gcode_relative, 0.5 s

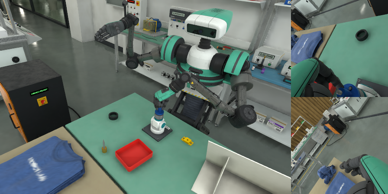R 442 -385 494, 82 55 -18, 52 -83 -19, 96, tips 15 -12 123, 21 106 124, 4 106 125, -13 107 122, -28 104 102. L 419 -38 167, 1 1 -100, -66 75 0, 6, tips 16 -32 125, 16 -62 126, 7 -45 63, -10 -43 56, -22 -42 51. Base. Camera 1130 367 763, -68 -48 -55, -60 80 5

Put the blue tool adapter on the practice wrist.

T2 G91 G1 X0.6 Y-0.2 Z-7.5 A0.0 B0.0 C0.0 S0.0
